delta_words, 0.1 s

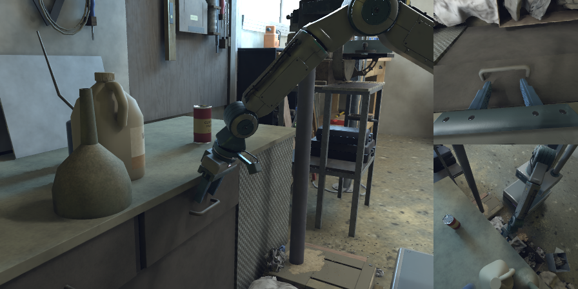R -25 339 875, -37 90 22, -52 -1 -86, 54. Camera 434, 0 23 97, 100 -1 0

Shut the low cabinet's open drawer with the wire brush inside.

R right 23 up 18 near 13 tipaway 0 open 22
